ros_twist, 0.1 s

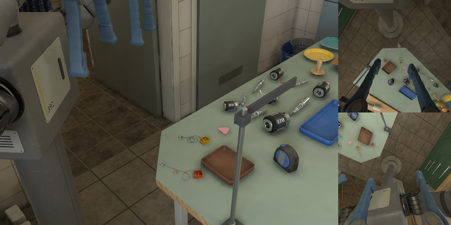R 290 -178 478, 0 0 -100, -12 -99 0, 124. L 330 96 407, 1 -1 -100, 16 99 0, 84. Camera 491 -741 745, -10 81 -57, 99 10 -4

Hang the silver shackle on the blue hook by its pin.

right_twist: {linear: {x: 0.000, y: 0.000, z: 0.000}, angular: {x: 0.00, y: 0.00, z: 0.00}}
right_gripper: {position: 0.124}
left_twist: {linear: {x: 0.037, y: -0.050, z: -0.236}, angular: {x: 0.00, y: -0.08, z: -0.22}}
left_gripper: {position: 0.063}
